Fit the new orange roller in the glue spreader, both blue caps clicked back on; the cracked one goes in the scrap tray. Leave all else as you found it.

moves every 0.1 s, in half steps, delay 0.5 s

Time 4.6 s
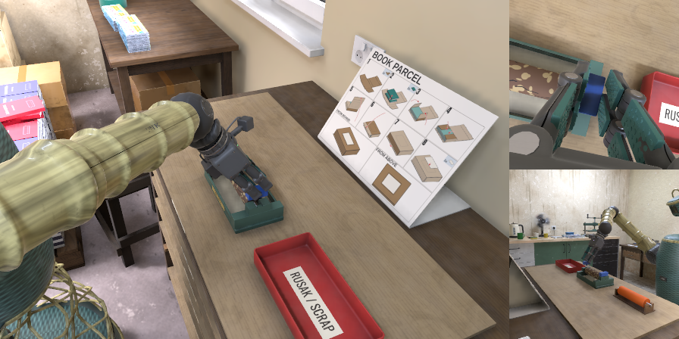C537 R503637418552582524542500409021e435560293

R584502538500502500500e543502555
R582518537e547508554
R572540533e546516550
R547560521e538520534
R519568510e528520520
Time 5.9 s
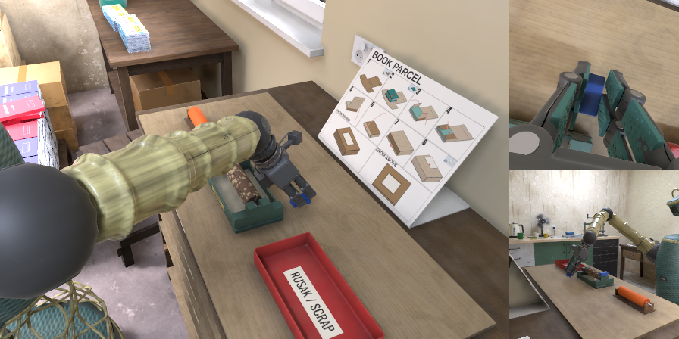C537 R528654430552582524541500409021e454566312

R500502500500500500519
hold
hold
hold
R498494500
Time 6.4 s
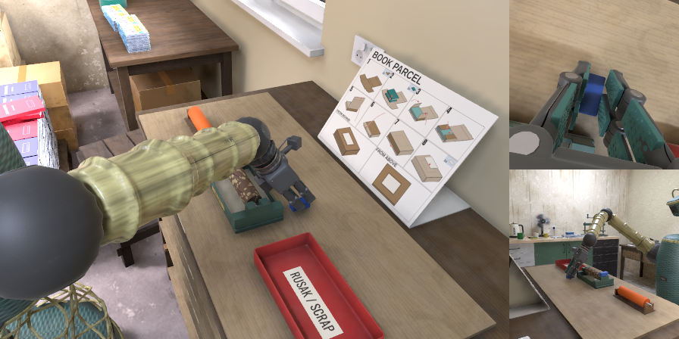C537 R528655430552582524541500409021e454566312

R493470498
R484442496
R473418499e469474483
R461410508e467472486
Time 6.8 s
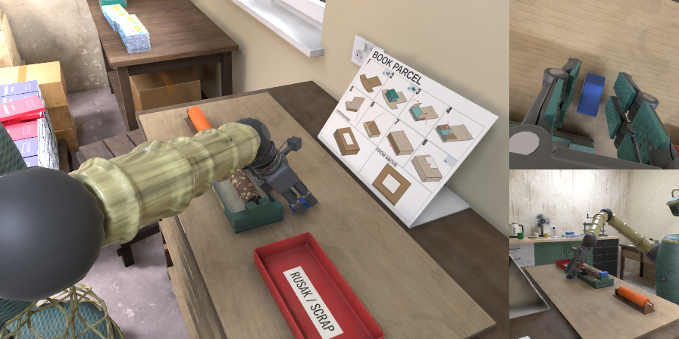C537 R528656430552582524541500409040e454566312

R443424527e468464504
R427444546e473458523
R418464560e479458538
R417478565e483458548
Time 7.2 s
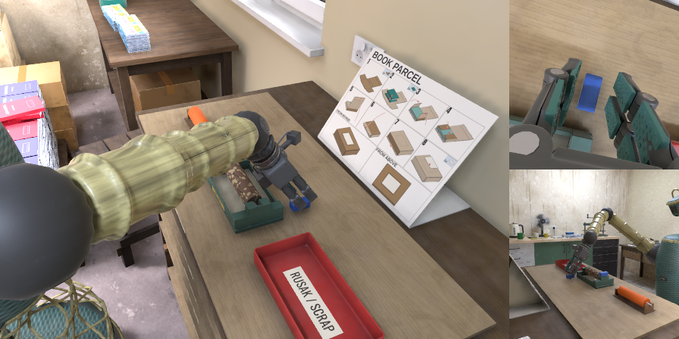C537 R526647429552582524541500409040e449562309

R418488566500500500500e485460555
R419494570e487462561
R423498571e490464565
R429500568e489468563
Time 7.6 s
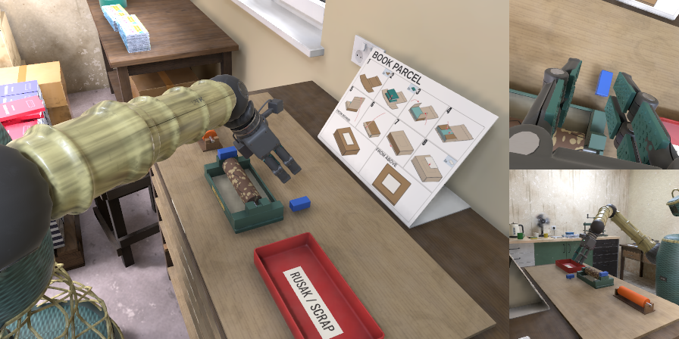C537 R513633436552582524541500409040e444554313

R444502554e493476551
R458502538
R473502523
R484502517
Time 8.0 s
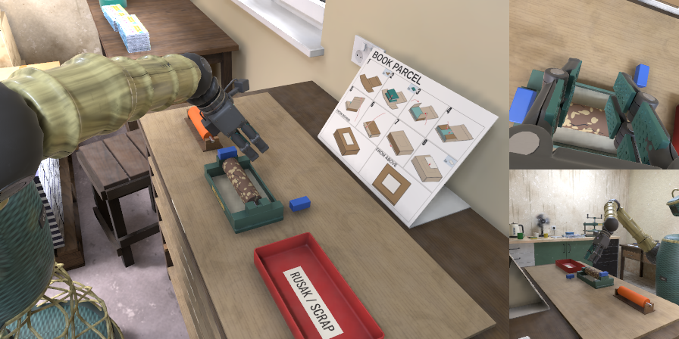C537 R496631450552582523541500409040e441545326

R492500508
hold
hold
hold
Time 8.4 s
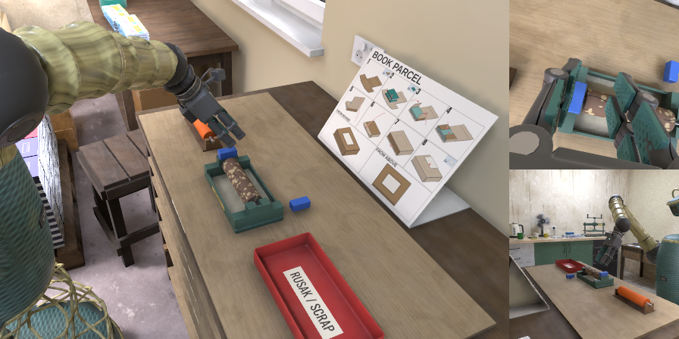C537 R484631460552582523541500409040e439541335

R500520502
R502542501
R503548503e518510514
R502540501e518512512
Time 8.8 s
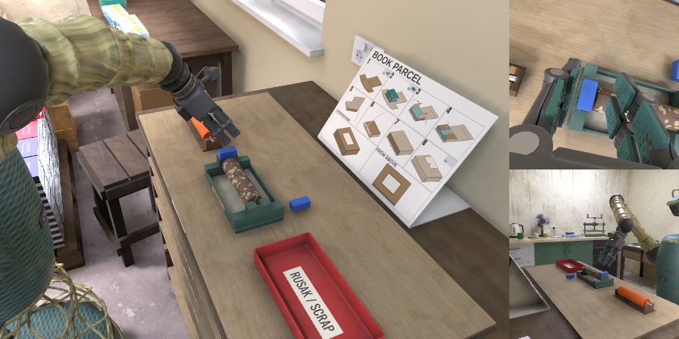C537 R483631462552582523541500409040e438541336

R500528500
R500520500
hold
R500504500
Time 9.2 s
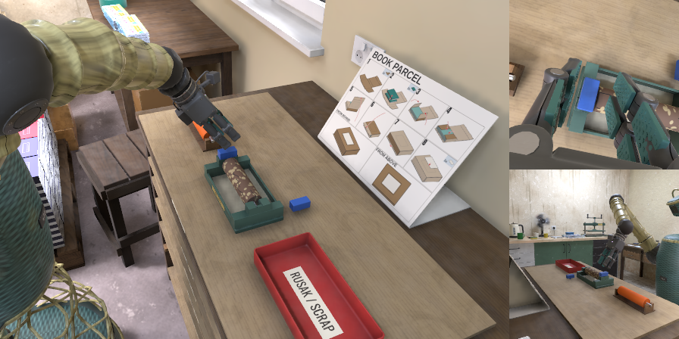C537 R483637462552582523541500409040e441542339

R500500500
hold
R500500500500500498474
hold
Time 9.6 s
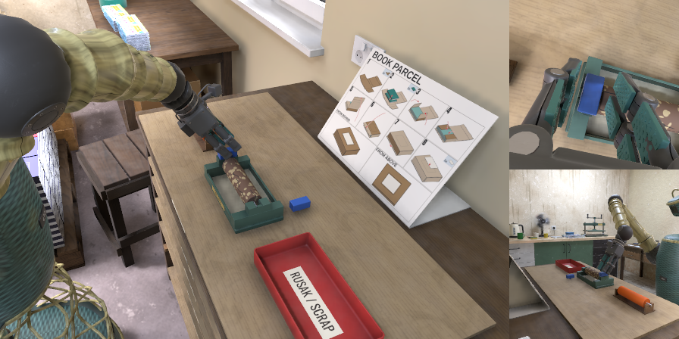C537 R483643462552582524541500409040e442543340

R498500500500500500500
hold
R500498500
R498490500
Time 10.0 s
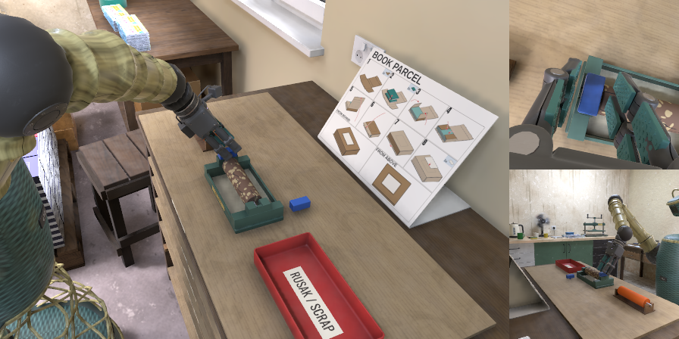C537 R483643462552582523541500409037e442543340

R496480499500500500490
R496472499
R500474500
R500484500
hold
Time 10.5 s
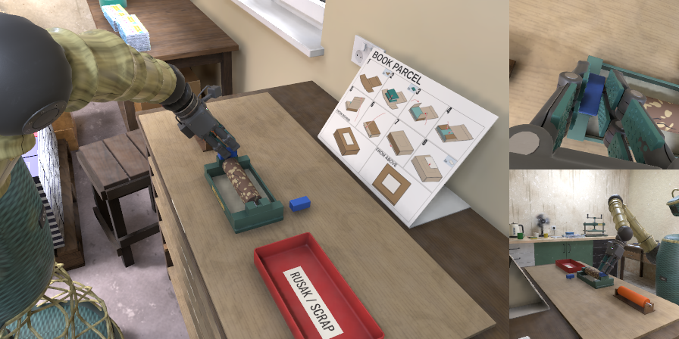C537 R483643462552582523541500409021e442542340

R499498502
hold
hold
hold
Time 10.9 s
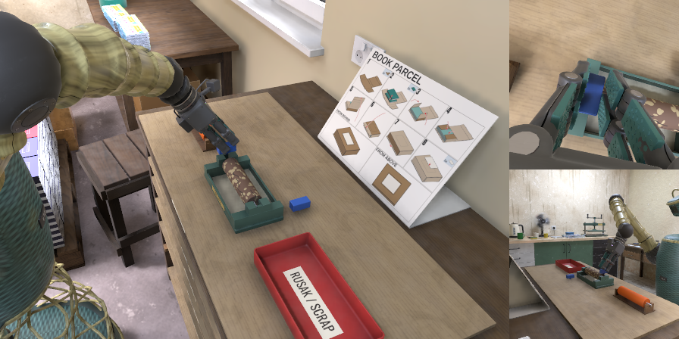C537 R483638462552582523541500409021e440541339

R528498511e518514506
R558498524e531522517
R581500535e536524528
R586502538e538526534
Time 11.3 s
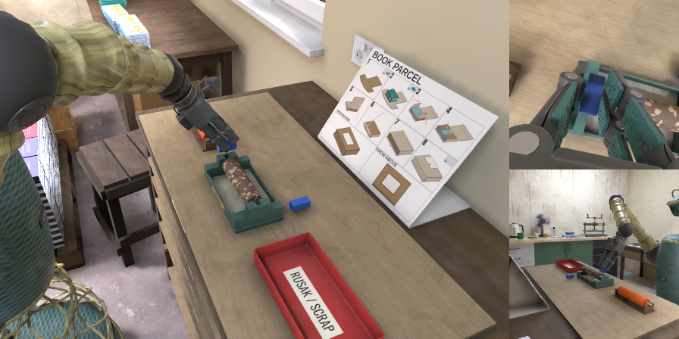C537 R483637462552582523541500409021e440541339

R582518537
R572540533
R547560521
R518568508e528526522
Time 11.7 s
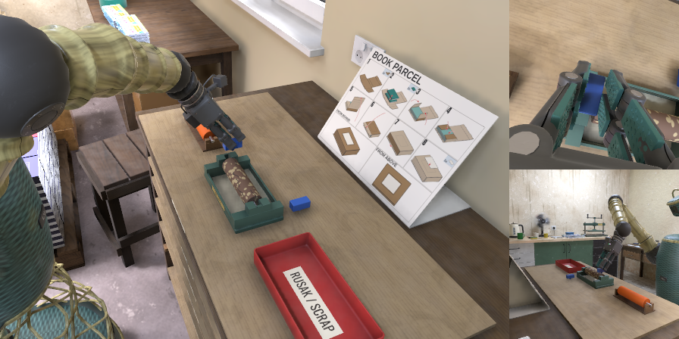C537 R491637465552582523541500409021e445545342

R502558501
R500544500
R498528500
R498518500
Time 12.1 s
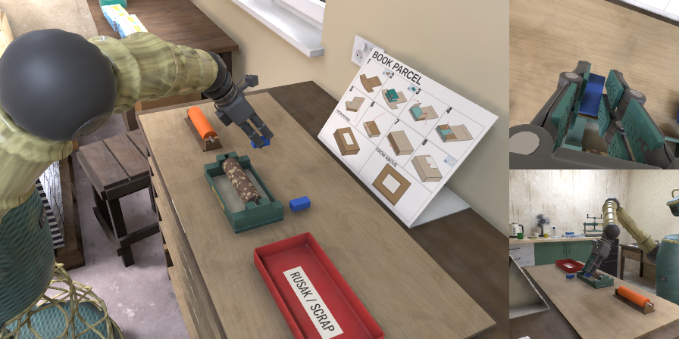C537 R508643473552582523541500409021e453551351

R500510500
hold
hold
R500502500500500502533
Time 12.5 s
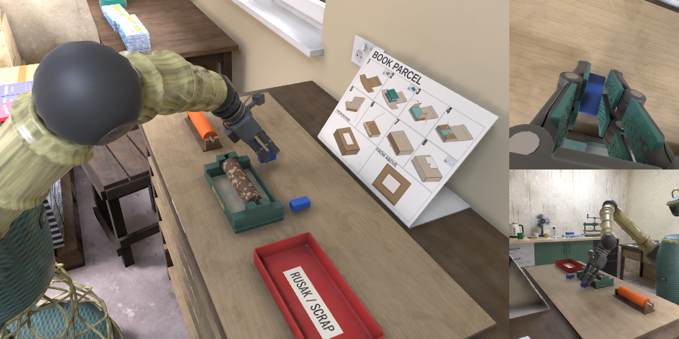C537 R509654473552582524541500409021e456554354

hold
hold
R498500500
hold
hold
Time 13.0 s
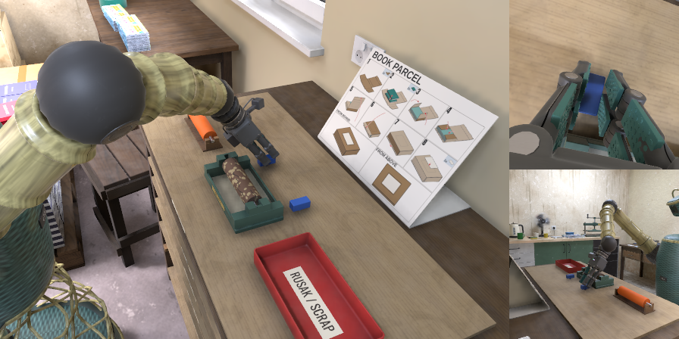C537 R509655473553582524541500409021e456554354

R498484499
R491456496e485486483
R486440495504508501500e481482476
R488446495514520505500e480482480
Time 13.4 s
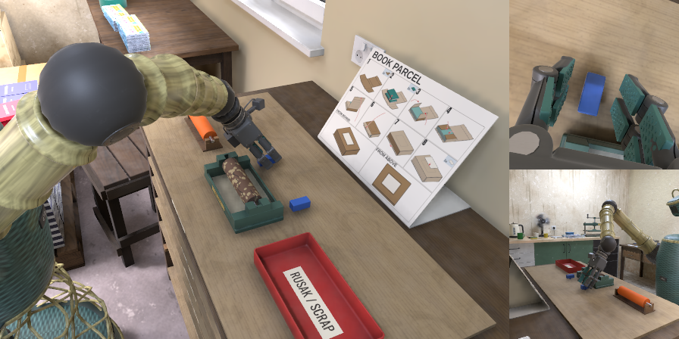C537 R508656473552582524541500409054e456554354

R490458492518528508500e483484482
R489464488519530510500
R487466481519530510500
R483472475521532509500
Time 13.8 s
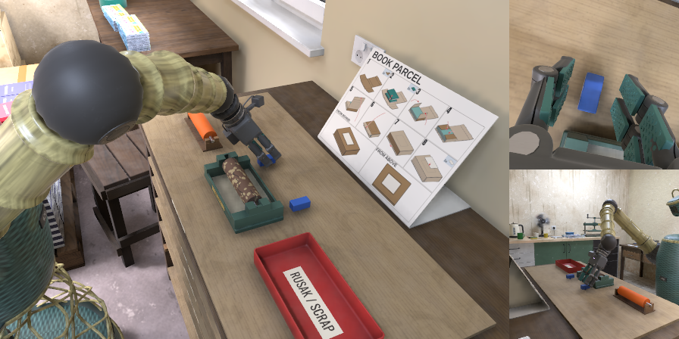C537 R507650473552582524541501409054e454552351

R482478470521532509500
R481484466519530510500
R483488465519530510500e484494463
R485492465519532510500
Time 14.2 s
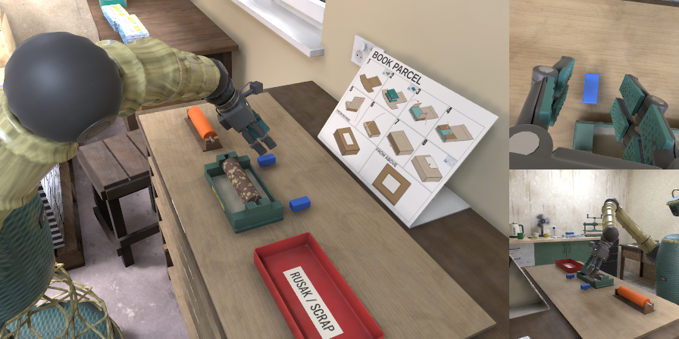C537 R505641471552582524521515403054e450548346

R484494463519532510500
R482494463519530510500
R482494463519530510500
R482498461519530510500e484498463
